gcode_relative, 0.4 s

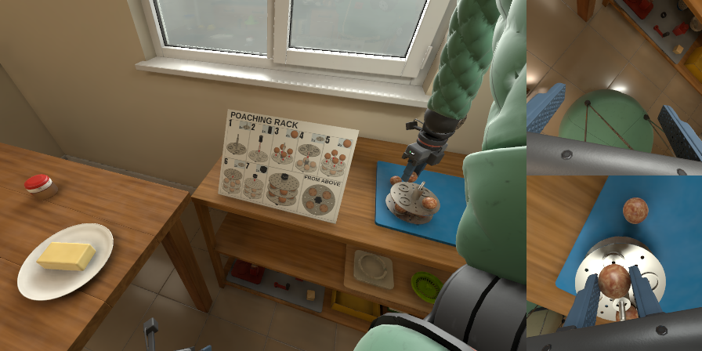R 457 -687 926, 0 0 -100, 1 -100 0, 35. L 332 94 692, 27 -25 -93, -26 -95 18, 110. Base. Camera 132 -37 1438, 68 -29 -68, -39 -92 0

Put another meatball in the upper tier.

T1 G91 G1 X0.1 Y0.3 Z-3.1 A0.0 B0.0 C0.0 S31.9
T2 G91 G1 X0.1 Y0.3 Z-0.1
